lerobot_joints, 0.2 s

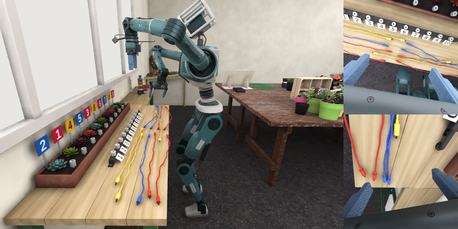R joints 104 25 -123 134 71 -83 -6, 328 -147 131, 28 -29 -92, 87 47 11, 110. L joints 132 50 -111 100 118 -98 47, 429 248 386, 0 0 -100, 0 -100 0, 110. Torso joints 429. Base. Camera 235 1273 466, -2 -94 -33, -100 2 1
{"right_j1.pos": 104.4, "right_j2.pos": 24.7, "right_j3.pos": -122.7, "right_j4.pos": 134.1, "right_j5.pos": 70.8, "right_j6.pos": -83.5, "right_j7.pos": -6.4, "right_grip.pos": 100, "left_j1.pos": 131.9, "left_j2.pos": 49.7, "left_j3.pos": -110.6, "left_j4.pos": 99.7, "left_j5.pos": 117.9, "left_j6.pos": -98.0, "left_j7.pos": 47.2, "left_grip.pos": 100, "t1.pos": 429.4, "forward.pos": 0.0, "left.pos": 0.0, "turn_left.pos": 0.0}

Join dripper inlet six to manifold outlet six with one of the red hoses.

{"right_j1.pos": 102.2, "right_j2.pos": 23.4, "right_j3.pos": -123.2, "right_j4.pos": 134.4, "right_j5.pos": 73.4, "right_j6.pos": -91.7, "right_j7.pos": -1.6, "right_grip.pos": 100, "left_j1.pos": 132.0, "left_j2.pos": 49.6, "left_j3.pos": -110.6, "left_j4.pos": 99.5, "left_j5.pos": 118.0, "left_j6.pos": -98.2, "left_j7.pos": 47.1, "left_grip.pos": 100, "t1.pos": 428.4, "forward.pos": -0.2, "left.pos": 0.1, "turn_left.pos": 0.0}
